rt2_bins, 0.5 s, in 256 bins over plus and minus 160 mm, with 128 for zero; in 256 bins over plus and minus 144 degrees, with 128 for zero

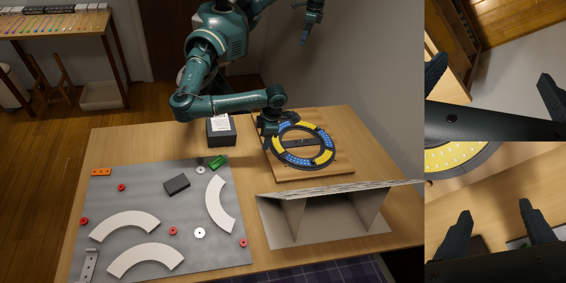R 401 -403 105, 1 -2 -100, 43 -90 2, 58. L 389 150 266, 0 0 -100, 0 100 0, 110. Base. Camera 481 -1032 792, -28 59 -76, 90 44 1

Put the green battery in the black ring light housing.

0 47 59 127 129 128 158 121 128 128 128 128 128 128 0 128 128 128
